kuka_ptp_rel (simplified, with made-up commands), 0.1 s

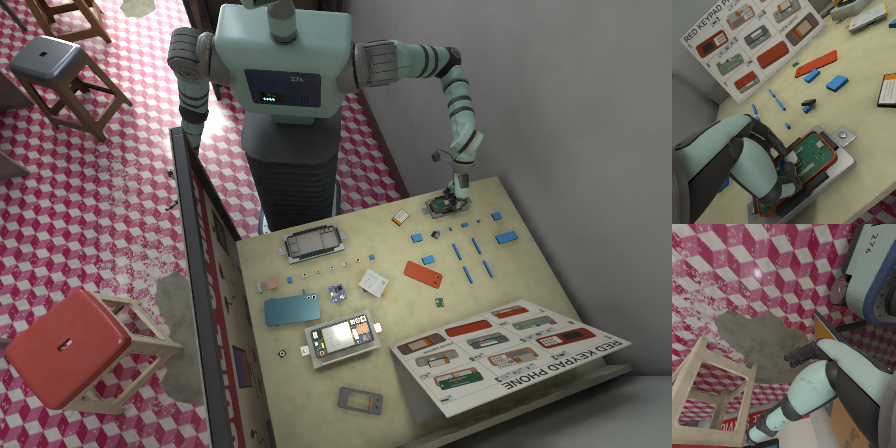R joints -11 18 7 38 -36 30 -106, 185 -491 469, 81 -51 -27, 3 50 -87, 81, tips 13 -10 103, 18 89 104, 3 90 105. L joints -42 52 35 124 75 -58 37, 272 510 848, 5 -12 -99, -95 -32 -1, 4, tips 14 -26 90, 15 -49 92, 6 -37 55. Torso joints 230. Base. Camera 789 121 1759, -42 4 -91, -3 100 6

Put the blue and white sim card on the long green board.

L: PTP_REL {A1 0.07, A2 -0.01, A3 -0.08, A4 0.01, A5 -0.09, A6 -0.03, A7 0.07}
L: GRIP(0.3)
